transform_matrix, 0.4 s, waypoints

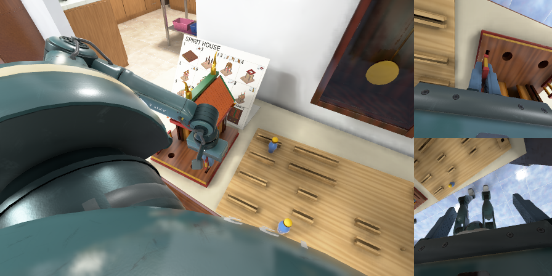R 382 -166 455, 0 0 -100, 0 -100 0, 110. L 330 332 96, 12 4 -99, -34 94 0, 7. Base. Head 49 49. Camera 81 59 630, 44 50 -75, 75 -66 0
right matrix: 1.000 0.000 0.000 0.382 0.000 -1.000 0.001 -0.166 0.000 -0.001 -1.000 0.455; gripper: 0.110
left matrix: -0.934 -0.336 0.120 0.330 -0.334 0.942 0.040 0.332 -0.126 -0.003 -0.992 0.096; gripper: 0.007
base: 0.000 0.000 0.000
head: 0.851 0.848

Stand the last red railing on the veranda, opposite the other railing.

right matrix: 1.000 0.000 0.000 0.382 0.000 -1.000 0.000 -0.166 0.000 0.000 -1.000 0.455
left matrix: -0.934 -0.337 0.118 0.324 -0.334 0.942 0.042 0.336 -0.125 -0.001 -0.992 0.076; gripper: 0.000
base: 0.000 0.000 -0.001
